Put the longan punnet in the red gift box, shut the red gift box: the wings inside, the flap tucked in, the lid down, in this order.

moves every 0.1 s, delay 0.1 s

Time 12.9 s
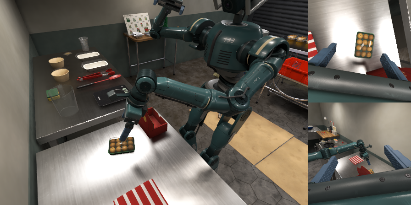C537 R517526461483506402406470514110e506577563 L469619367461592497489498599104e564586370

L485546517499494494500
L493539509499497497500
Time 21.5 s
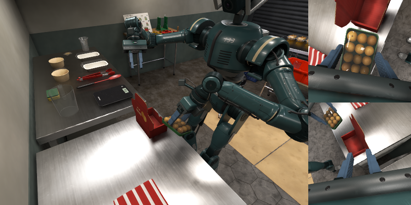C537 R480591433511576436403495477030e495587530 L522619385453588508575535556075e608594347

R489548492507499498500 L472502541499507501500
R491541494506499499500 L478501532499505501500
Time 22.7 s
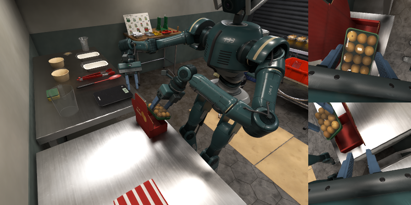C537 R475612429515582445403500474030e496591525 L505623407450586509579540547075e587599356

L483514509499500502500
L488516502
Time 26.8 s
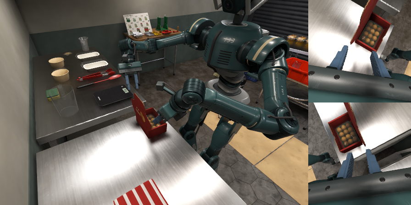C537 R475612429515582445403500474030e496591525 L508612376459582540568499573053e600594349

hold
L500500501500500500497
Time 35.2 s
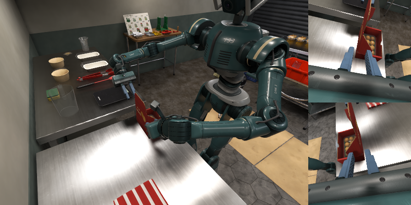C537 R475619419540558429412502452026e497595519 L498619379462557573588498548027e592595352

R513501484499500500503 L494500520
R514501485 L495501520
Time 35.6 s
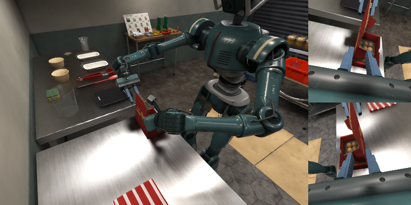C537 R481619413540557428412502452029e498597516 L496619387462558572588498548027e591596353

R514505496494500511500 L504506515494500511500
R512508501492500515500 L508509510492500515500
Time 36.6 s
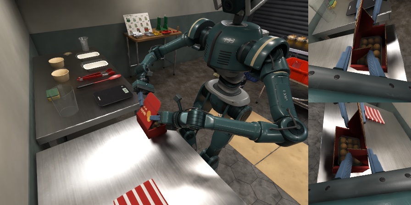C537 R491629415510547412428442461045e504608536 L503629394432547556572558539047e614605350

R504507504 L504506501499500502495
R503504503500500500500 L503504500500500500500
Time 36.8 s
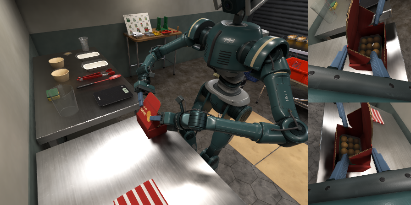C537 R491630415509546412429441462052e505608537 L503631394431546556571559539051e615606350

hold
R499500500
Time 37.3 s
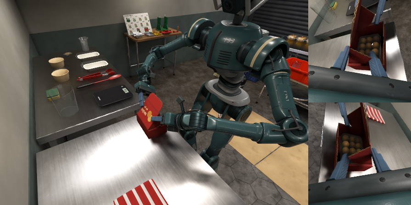C537 R492631416509546412429441462052e505608538 L504631394431546556571559539044e616606350

R497486522501500499504
R495480523503500497500
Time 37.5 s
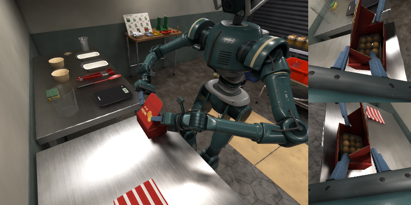C537 R491628420509547412428442461052e505606542 L504631394431546556571559539044e616606350

R492475515506501493503
R488471500512502486500
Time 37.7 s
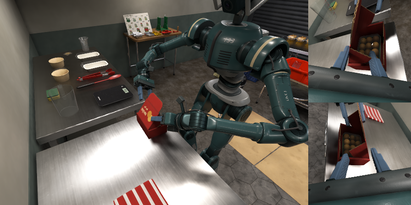C537 R490623424511550414426447460052e504603544 L504631394431546556571559539044e616606350

R486468488517503480503
R488468479519503478500
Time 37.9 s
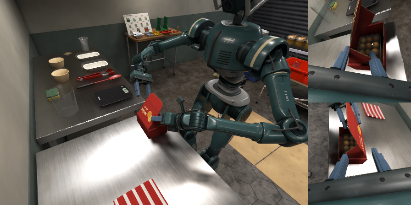C537 R487616422517558420418463456055e500597537 L504631394431546556571559539044e616606350

R492471475518503479500
R506482467513502483500
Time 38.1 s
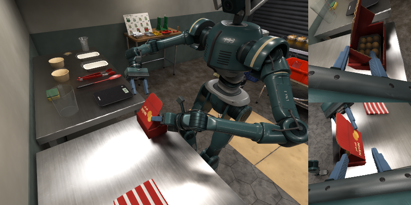C537 R485609417525565428413483454055e496591525 L504631394431546556571559539044e616606350

R518494459508501488500
R524502457506500490500
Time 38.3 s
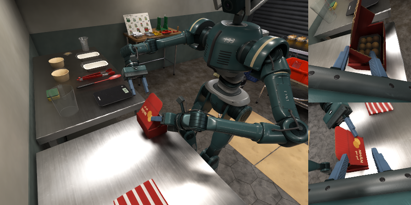C537 R488608408531567432411495454055e496589515 L504631394431546556571559539044e616606350

R525503459505500491500
R524507471503500494500
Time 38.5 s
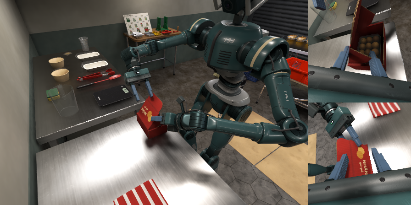C537 R494608399536567435411503454055e497588505 L504631394431546556571559539044e616606350

R522511486
R516515500
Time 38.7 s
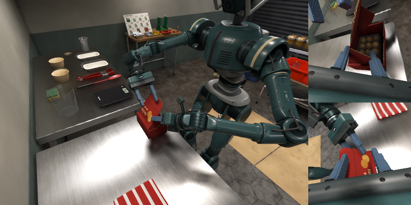C537 R499611396537567436411505454055e498589502 L504631394431546556571559539044e616606350

R510516507
R507517511
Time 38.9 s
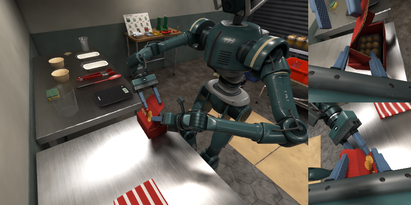C537 R501614397537567435411505454055e498591505 L504631394431546556571559539044e616606350

R504517514
R500518515
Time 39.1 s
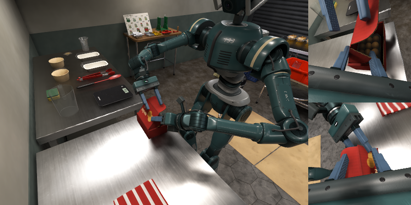C537 R502617399537567435411505454055e498593508 L504631394431546556571559539044e616606350

R495517513500500501488
R494515510497500506500
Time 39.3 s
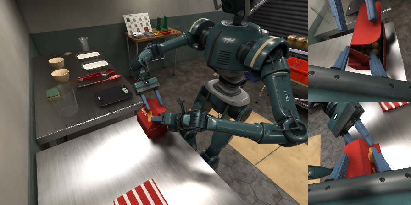C537 R502620402537567435411505454050e498595511 L504631394431546556571559539044e616606350

R493512508494500511500
R496507505496500509500
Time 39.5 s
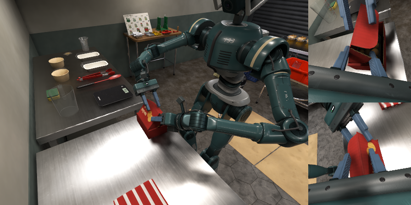C537 R500623404532566432411496454043e498597514 L504631394431546556571559539044e616606350

hold
R499501500500500501497
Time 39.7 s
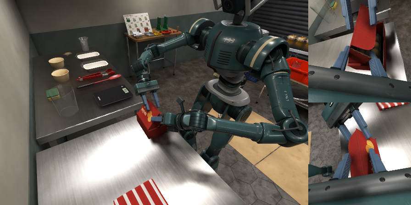C537 R500623404530567432411493454043e498597515 L504631394431546556571559539044e616606350

R499501500500500500496
hold
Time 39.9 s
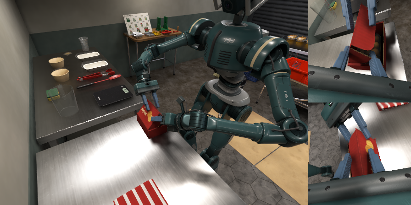C537 R500623404530566431411492454040e498597516 L504631394431546556571559539044e616606350

R500501501501500500503 L500500500500500500509
hold
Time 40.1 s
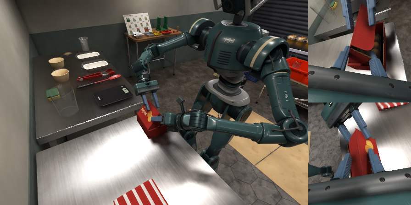C537 R500623404530567431411492454041e498597516 L504631394431546556571559539048e616606350

R500500500
hold
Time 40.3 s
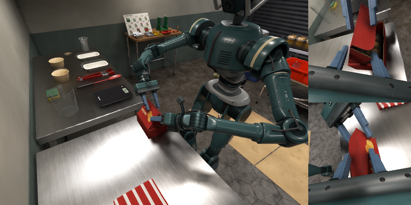C537 R500624404530567432411493454043e498597516 L504631394431546556571559539053e616606350

L501499499
L508494493
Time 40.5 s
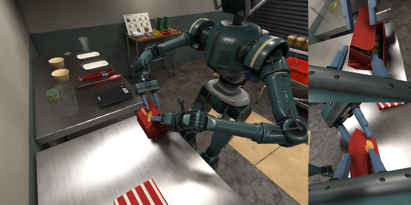C537 R500623404530567432411493454043e498597515 L504631394431546556571559539053e616606350

R500500500499500501495 L516488487500500500505
R501502500496500508500 L520484483
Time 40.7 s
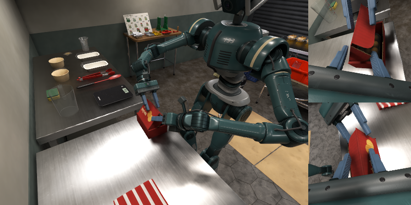C537 R500623404529567432411492454043e498597516 L507628392431546556571559539056e620604349

R502506501493501515494 L522483483500500500514
R504509502491501517500 L523483482
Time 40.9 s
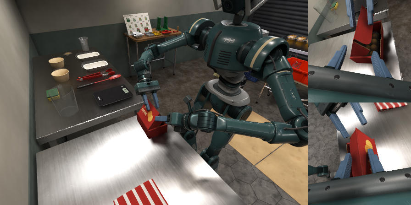C537 R500624405522566428413480455037e498598519 L512625388431546555571559539067e625601348

R505510502491500518497 L524484481500501500513
R505511502491500518500 L522485481
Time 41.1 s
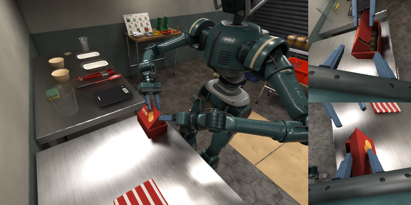C537 R501626405513563423416466457034e499599522 L517621384431546556571559538078e630597347

R505511503492500516497 L520486483
R505511503495500510500 L512491490
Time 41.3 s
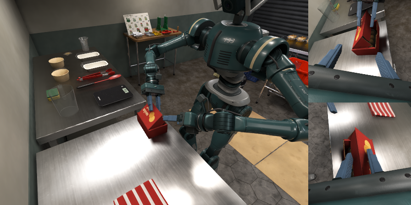C537 R502629406506559419421453460032e500601525 L522618380431546556571559538080e635594346

R505510503499500503507
R505508502503500493500
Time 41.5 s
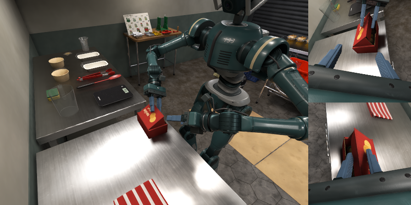C537 R504631406504558419423450461037e500603526 L523617379431546556571559538080e636593346

R505505502507500485512
R505504503509500482500
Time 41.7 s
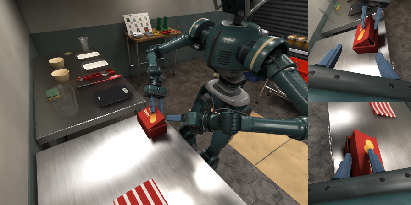C537 R505632407510561421418460459048e500602525 L523617379431546556571559538080e636593346

R506505503509500482500
R505506502510500482500
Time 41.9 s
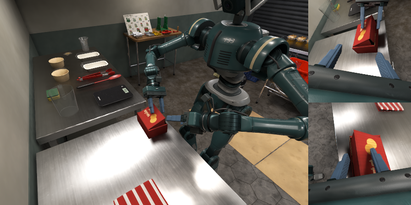C537 R506633408518564426414474457049e500602524 L523617379431546556571559538080e636593346

R503506501509499483500
R501507500507499486500
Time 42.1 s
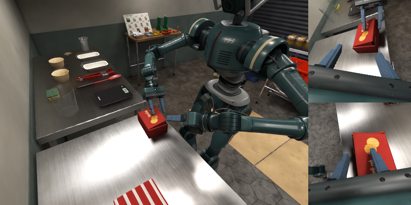C537 R506634408527566430411489455049e500602521 L523617379431546556571559538080e636593346

R501508500506500489500
R501505500
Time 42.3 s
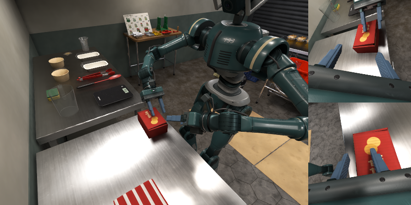C537 R507636408533567433411498455049e500603519 L523617379431546556571559538080e636593346

R500502500501500498500
hold
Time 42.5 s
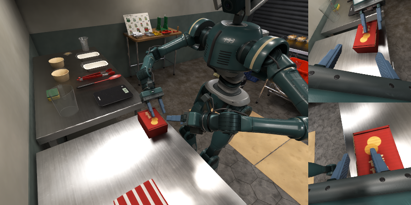C537 R507636408534567434411500455049e500603519 L523617379431546556571559538080e636593346

R500501500
R500500501500500500504
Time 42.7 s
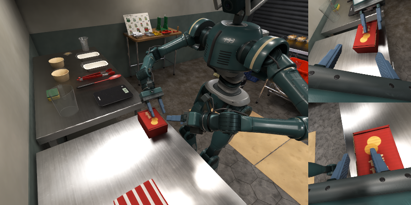C537 R507636408534567434411500455049e500603519 L523617379431546556571559538080e636593346

R499492504
R497484509500500500508
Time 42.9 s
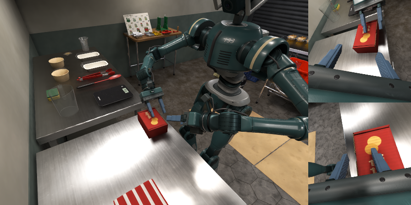C537 R507635409534567434411500455053e500602520 L523617379431546556571559538080e636593346

R495480516
R493483524500500500511e496487523
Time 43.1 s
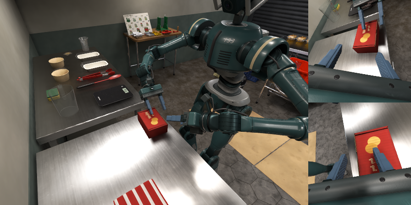C537 R506631412534567434411500455061e499600523 L523617379431546556571559538080e636593346

R489485532e498488530
R487486538500500500513
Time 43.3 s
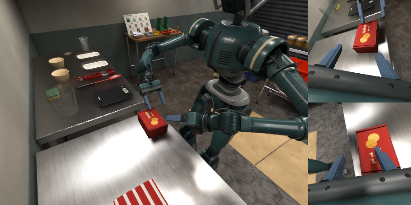C537 R503627418534567434411500455072e498597529 L523617379431546556571559538080e636593346

R486488541
R487488540500500500509
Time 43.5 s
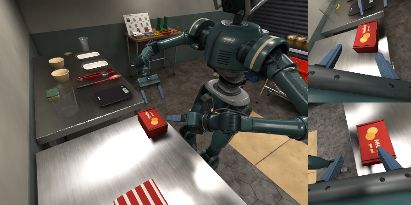C537 R500625427534567433411500455083e499596537 L523617379431546556571559538080e636593346

R488490535
R491492528
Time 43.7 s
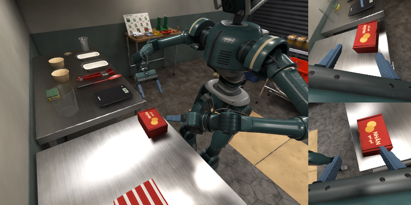C537 R498622435533567433411500455090e500594544 L523617379431546556571559538080e636593346

R495496516
R498498506
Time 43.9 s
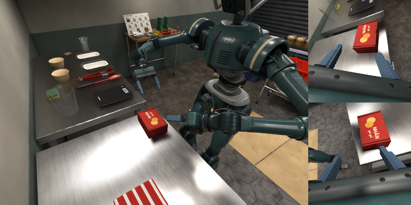C537 R496621439533566433411500455090e501594547 L523617379431546556571559538080e636593346

hold
R500500499
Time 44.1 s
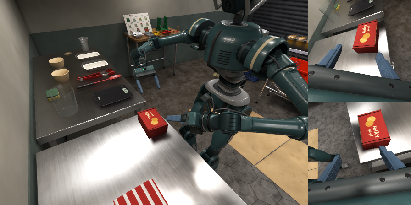C537 R496621439534567433411500455090e501593547 L523617379431546556571559538080e636593346

hold
hold
hold
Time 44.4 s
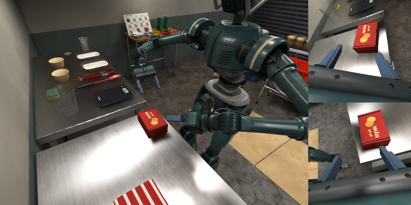C537 R496621439534567433411500455090e501593547 L523617379431546556571559538080e636593346

hold
hold
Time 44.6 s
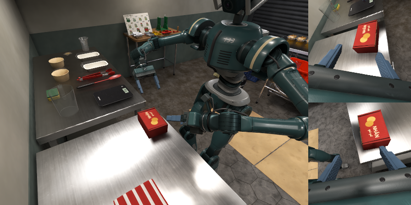C537 R496621439534567433411500455090e501593547 L523617379431546556571559538080e636593346

hold
hold
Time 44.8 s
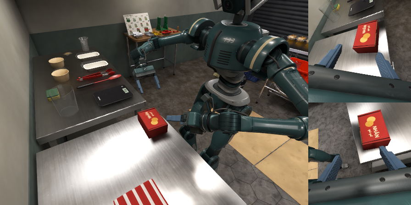C537 R496621439534567433411500455090e501593547 L523617379431546556571559538080e636593346

hold
hold
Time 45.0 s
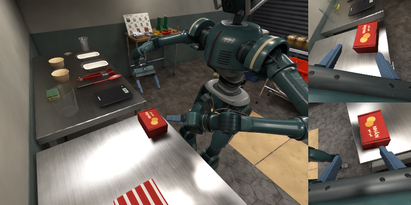C537 R496621439534567433411500455090e501593547 L523617379431546556571559538080e636593346

done
